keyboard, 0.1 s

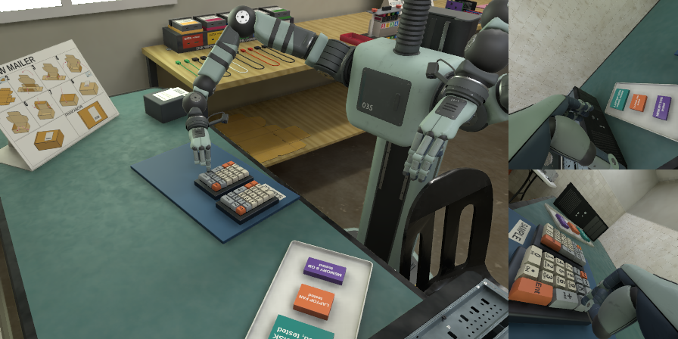R -120 632 971, 12 94 -33, 12 -34 -93, 0, tips 18 37 68, 15 39 104, 5 37 62, -9 33 56. L 302 376 610, 0 100 0, 74 0 67, 81, tips 13 10 103, 18 -89 104, 3 -89 105, -11 -90 102. Base. Camera 686, 1 55 84, 100 -2 0

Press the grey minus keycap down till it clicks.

R> r3
